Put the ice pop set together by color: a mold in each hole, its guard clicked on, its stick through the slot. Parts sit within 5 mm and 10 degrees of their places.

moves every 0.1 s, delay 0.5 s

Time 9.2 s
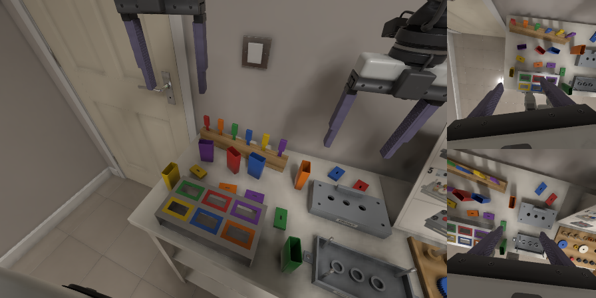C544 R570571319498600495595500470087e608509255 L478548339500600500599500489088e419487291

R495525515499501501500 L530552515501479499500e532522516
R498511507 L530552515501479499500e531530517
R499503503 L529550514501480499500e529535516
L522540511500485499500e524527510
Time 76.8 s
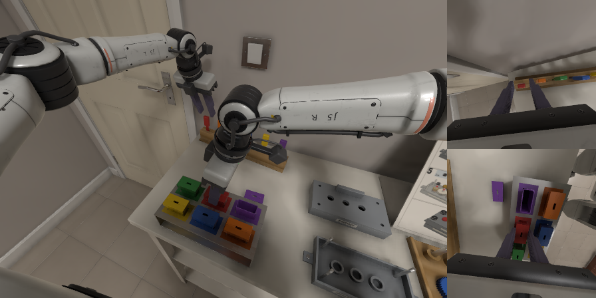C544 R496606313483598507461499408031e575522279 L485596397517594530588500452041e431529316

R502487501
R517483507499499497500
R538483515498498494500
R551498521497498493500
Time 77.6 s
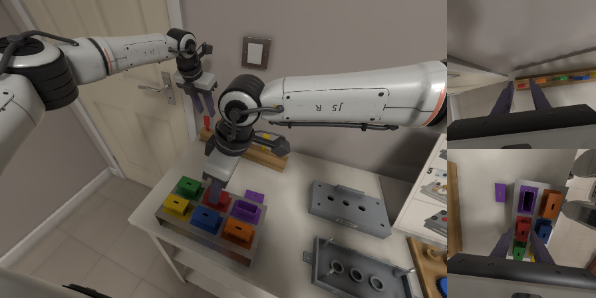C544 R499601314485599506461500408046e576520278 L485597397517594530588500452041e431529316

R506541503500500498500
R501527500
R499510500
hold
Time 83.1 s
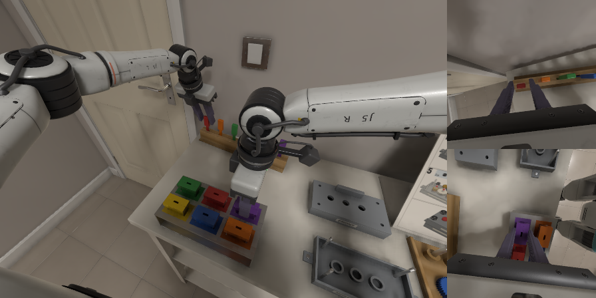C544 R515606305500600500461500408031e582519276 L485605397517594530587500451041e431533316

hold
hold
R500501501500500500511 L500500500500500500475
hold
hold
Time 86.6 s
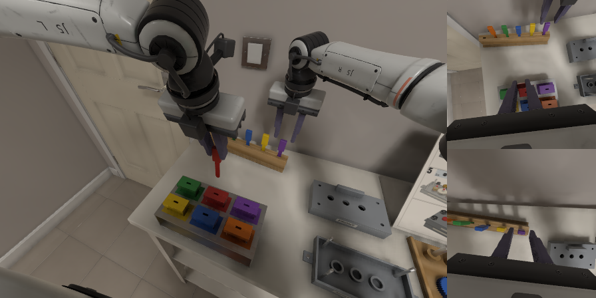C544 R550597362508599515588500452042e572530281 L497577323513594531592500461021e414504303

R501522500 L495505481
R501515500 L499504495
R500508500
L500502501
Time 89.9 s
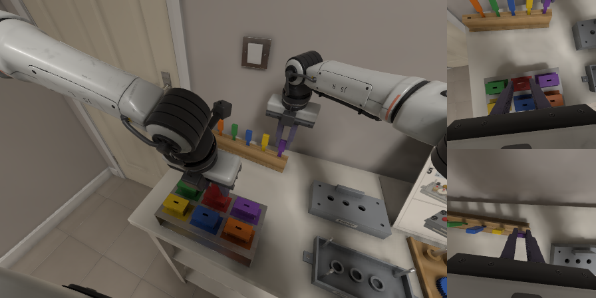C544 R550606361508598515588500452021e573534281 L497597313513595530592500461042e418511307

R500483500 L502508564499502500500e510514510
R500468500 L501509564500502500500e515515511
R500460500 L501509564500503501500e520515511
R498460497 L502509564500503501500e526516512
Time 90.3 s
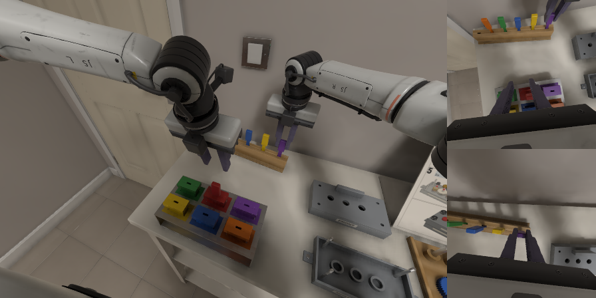C544 R550605361509598515588500452021e573534282 L497588328513595528591500459042e415509305

R489466483500499500500 L502508562500502501500e531518512
R479472467501498500500 L502508559500502500500e537519512
R472480455501497500500 L502507553500502500500
R468487448500497500500e522478486 L502506545
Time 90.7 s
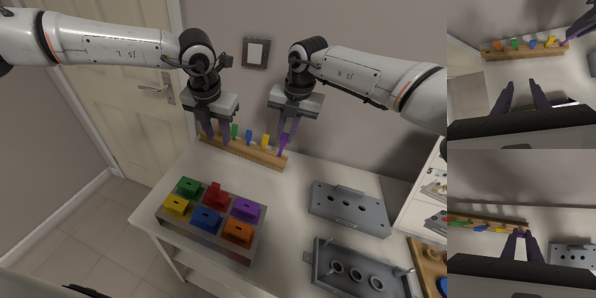C544 R550596361508598515588500452021e572530281 L497592355513596525590500456042e419516309

R465493446499497500500e514481488 L502504528
R465496445499497500500e507484491 L501502511
R464498445499497500500e503487493
R464499446499497500500e497488496
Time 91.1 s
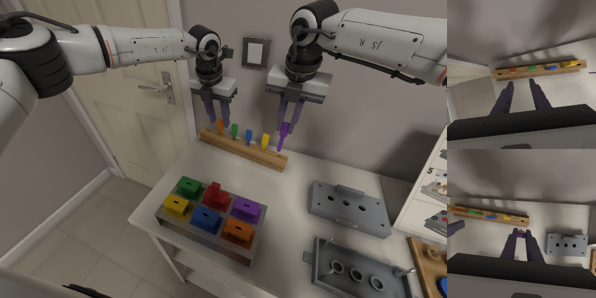C544 R544582352509598517589501454021e577520278 L498595381513597522588499453042e432523315

R470500455e494490498
R478502467499498500500
R487502482
R495501493
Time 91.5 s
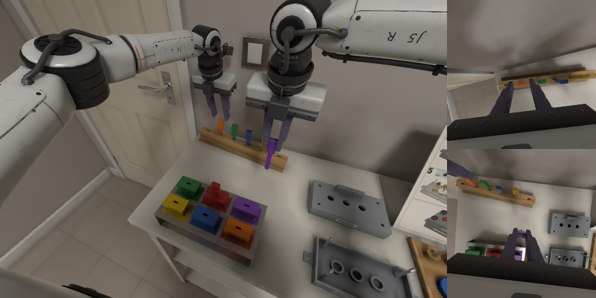C544 R530579329508598519591500458021e585512273 L498596391513597522588499452042e444528316

hold
hold
R495503489 L499511500500501501500
R490505479 L499521500
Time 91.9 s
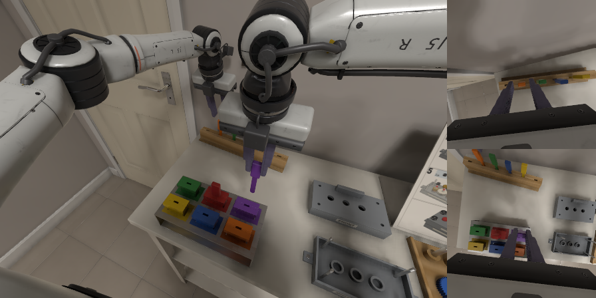C544 R518579312508598519592500461021e583507271 L498597391513596523588500452042e444528316

R492505485 L500522499
R498504496 L500515499
R501503500 L500509500
hold
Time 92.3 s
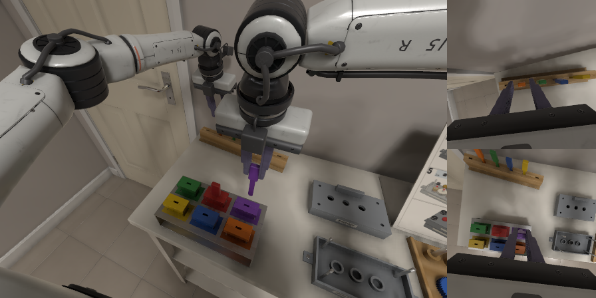C544 R518579310508598518592500461021e582507272 L498597391513596523588500452042e444528316

R500502500
R500503501
R500504501
R500504501
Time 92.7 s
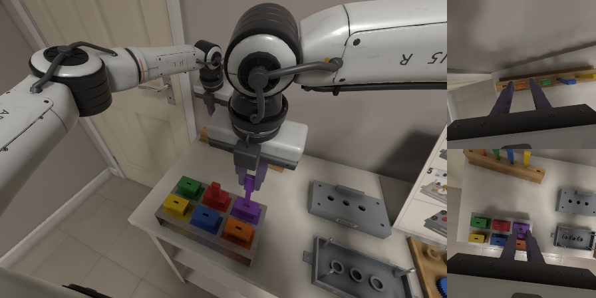C544 R515581305508598518592500461021e581507272 L498605391512597523587501451042e444532317

hold
hold
hold
R500514499
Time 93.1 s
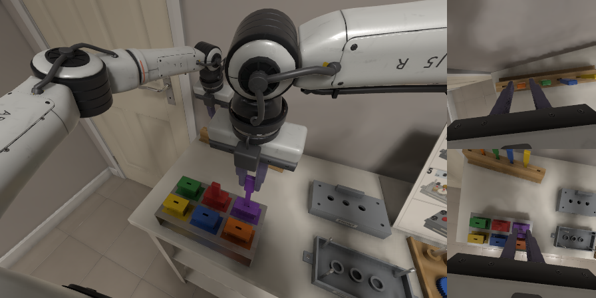C544 R515582306508598518592500461021e581507272 L498605391512597523587501452042e444533317

R500529499
R500532500
R500527500
R500520500
R500512500
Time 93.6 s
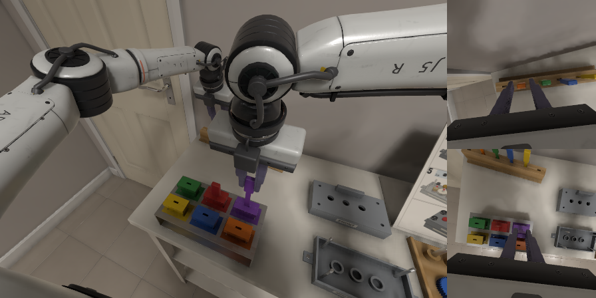C544 R515583306508598518592500461021e581508272 L498605391512597523587501452042e444533317

R500505500
hold
R500501500
hold
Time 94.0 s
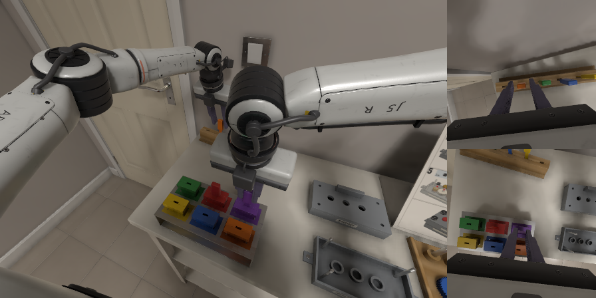C544 R515595305508598518592500461021e581514275 L498605391512597523587501452042e444532317

R500501500500500500513 L500500500499500500474
hold
hold
hold
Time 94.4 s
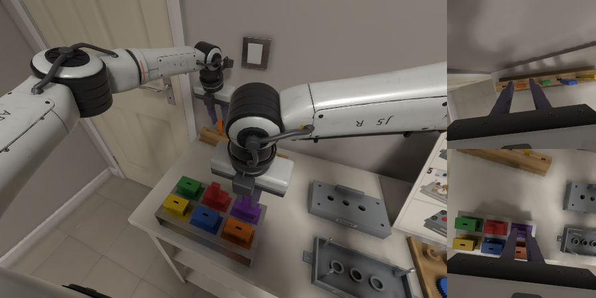C544 R515599306508598518592500461021e581515275 L498605391512597523587501452042e444533317

hold
hold
R500497500 L500496500
R500483500e502488495 L500477500
R504468499 L500455499
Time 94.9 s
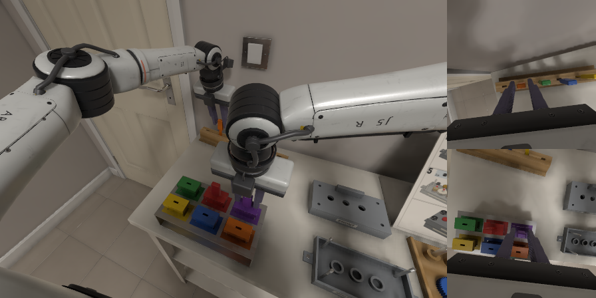C544 R515599305508598518592500461034e581515275 L498605391512597522587500451023e445533317

R523467495 L501443491
R544475491 L503443480500499500500
R557485488 L505450466500498500500
R561492487 L506460453500498500500
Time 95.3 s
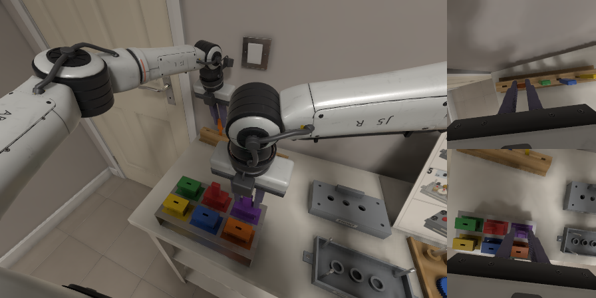C544 R515598305508598518592500461034e581515275 L498605391512597522587500451021e445532317

R562496487e551505460 L506470445500498500500e471472487
R562499488e547508456 L507478440499498499500e475475487
R562500488e543512453 L508485438499498500500e480480488
R560501488e537515453 L508490437499498500500e485483489
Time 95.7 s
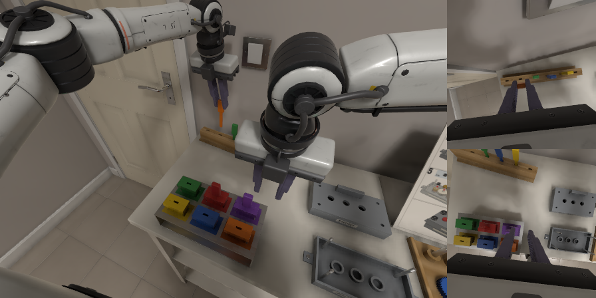C544 R528585303507598519592500461034e591509269 L499580385512597523588500453021e442521315

R547501490e526513463 L509494436e490484490
R531502493e515509476 L509497435498498500500e494485490
R514501497 L508500436498498500500e499486491
R504500500 L508502436499498500500e503486492
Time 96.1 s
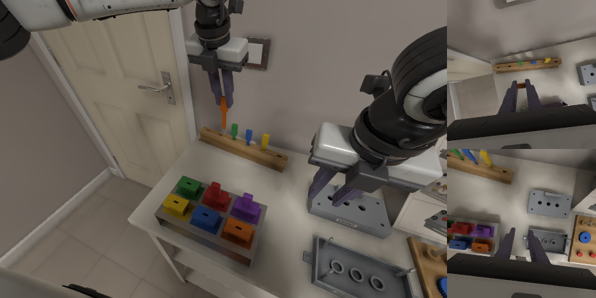C544 R555584298507598519592501461034e613511251 L502567361512596525589500455021e429509309

L509504435499498500500e508484492
L509507436e513484492
L508511444499499500500
L506515456
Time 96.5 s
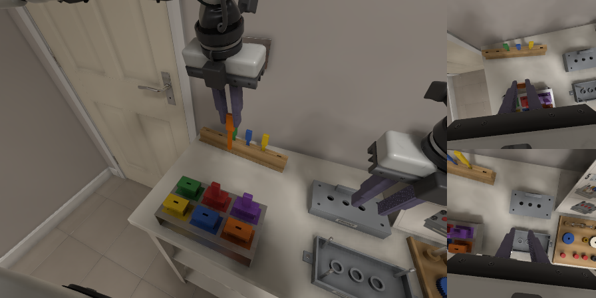C544 R572584294507598519592501461034e626517235 L506565334511596525591500458021e424501305

L504526475498499499500
L502533491
L501524499
hold
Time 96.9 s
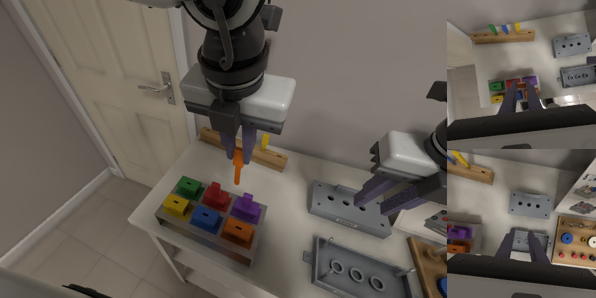C544 R573584294508598518592500461034e626517234 L509567307511596526592501460021e427494301

hold
hold
L497503489e503494496
L495506479
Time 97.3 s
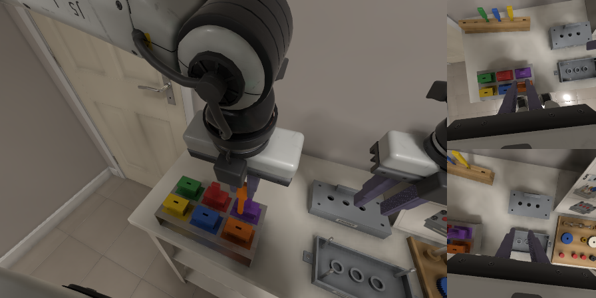C544 R573584294508598518592500461034e626517234 L510578298511596525592500461021e433494301

L496506483
L499505495
hold
hold
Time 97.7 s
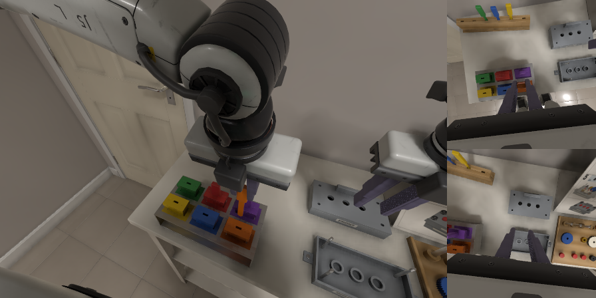C544 R573584294508598518592500461034e626517234 L510578297511596525592499461021e433495302

L500502500
L501503501
L501504501
L500504500
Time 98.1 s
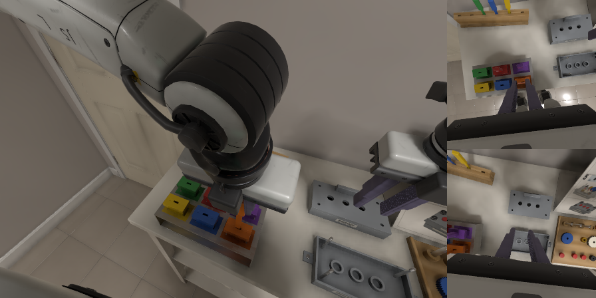C544 R573584294508598518592500461034e626517234 L509581292511596525592499461021e435493301

hold
hold
hold
L500514500
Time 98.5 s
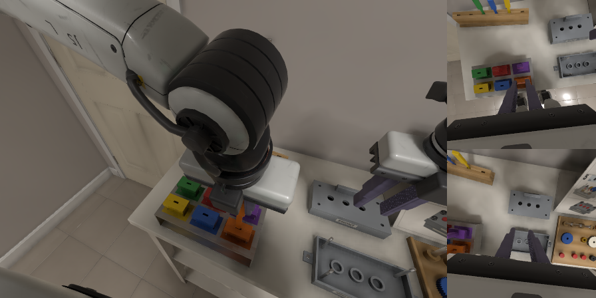C544 R573584294508598518592500461034e626517234 L509582292511596525592499461021e435494302

L500529500
L500532500
L500527500e513508505
L500519499
L500512499
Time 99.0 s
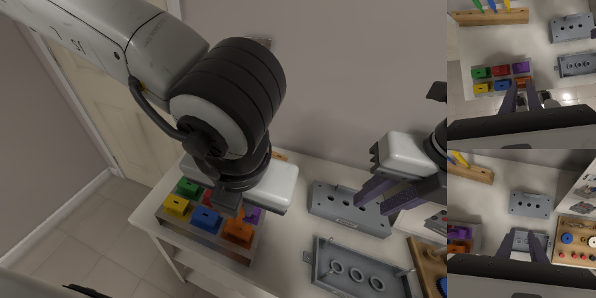C544 R573584294508598518592500461034e626517234 L509583292511596525592499461021e435494302

hold
L500501500
hold
hold
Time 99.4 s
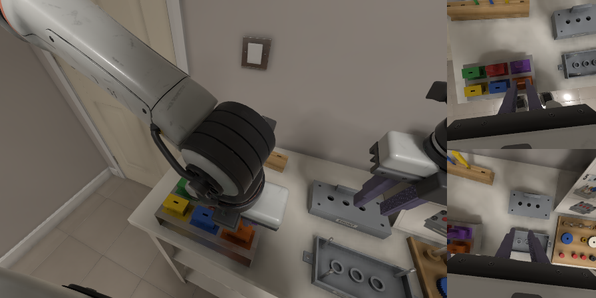C544 R573584294508598518592500461034e626517234 L509595292511596525592499461021e440499305

L500500500500500500521
hold
hold
hold
hold
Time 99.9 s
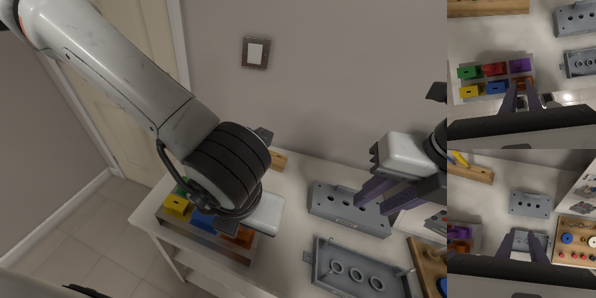C544 R573584294508598518592500461034e626517234 L509598292511596525592499461021e442500306

hold
L500491500
L500475501
L505471513
L512482534499501501500
L518495550498502502500
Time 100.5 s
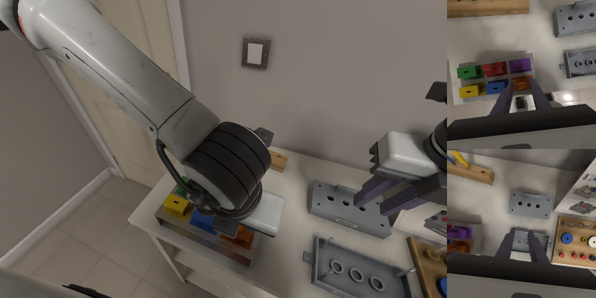C544 R573584294508598518592500461034e626517234 L509598292511596525592499461042e442500306

L520502555498503501500e505516509
L520505555499503501500e509516509
L521506555499502501500e514517509
L521507556499502501500e519519509
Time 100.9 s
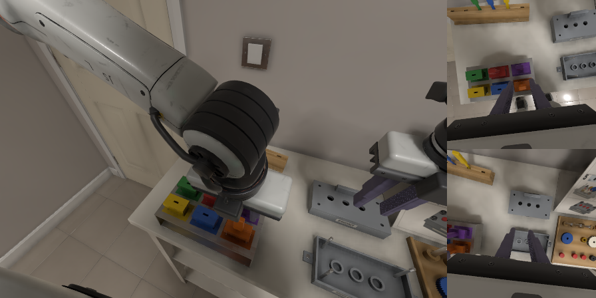C544 R573584294508598518592500461034e626517235 L511589296511596525592499461042e438497304

L521507557499502501500e521520508
L520507556499502500500e525521507
L521508555500502500500
L520508552500502501500
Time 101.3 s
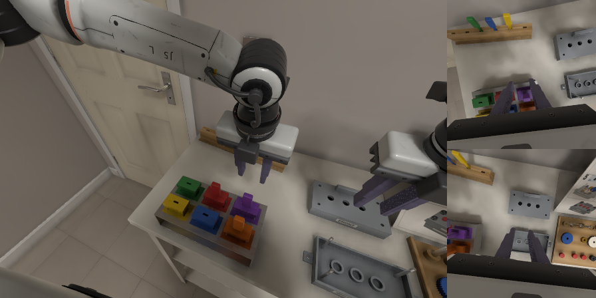C544 R573584294508598518592500461034e626517235 L519590320510597521590500457042e439504308

L519507547500502501500
L517506542500502500500
L514505535500502500500
L511505527
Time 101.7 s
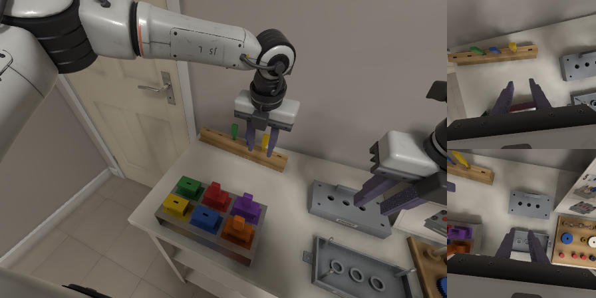C544 R573584294508598518592500461034e626517234 L528592344509598517589500455042e449513312

L507503515
L503501506
hold
hold
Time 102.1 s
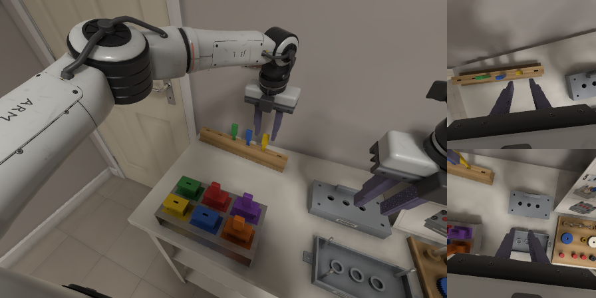C544 R573584294508598518592500461034e626517234 L535595363508599515588500452042e465524312

L501512500
L501522500
L500522500
L500515500
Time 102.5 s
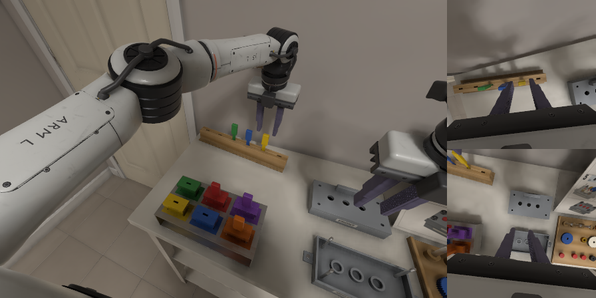C544 R573584294508598518592500461034e626517235 L537596369508599515588500452042e476529309

L500508500
hold
hold
hold
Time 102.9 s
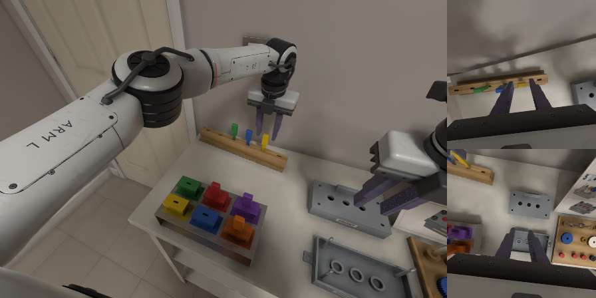C544 R573584294508598518592500461034e626517234 L537602369508598515588500452042e475532309

L500500500500500500474
hold
hold
hold
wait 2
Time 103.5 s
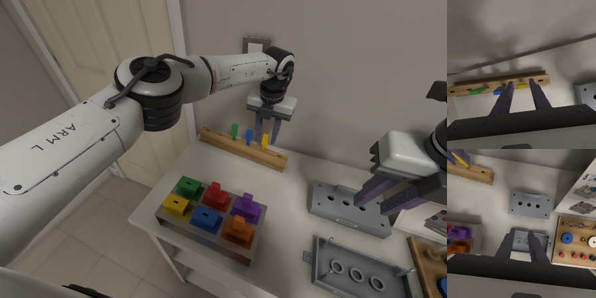C544 R573584294508598518592500461034e626517234 L537605369508598515588500452042e475534309

L501491500
L501475500
L500462500
L499459500
L495465496
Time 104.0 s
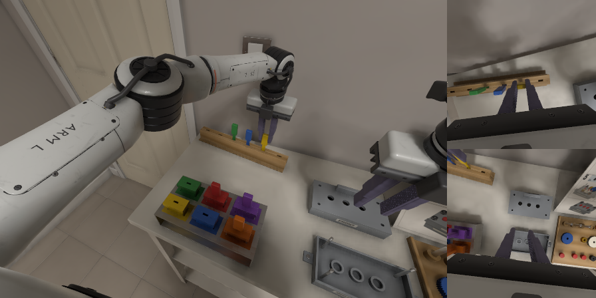C544 R573584294508598518592500461034e626517234 L537605369508598516588500452021e475534309

L487477488
L480485483500499500500
L477487480e459477507
L471489474499498500500
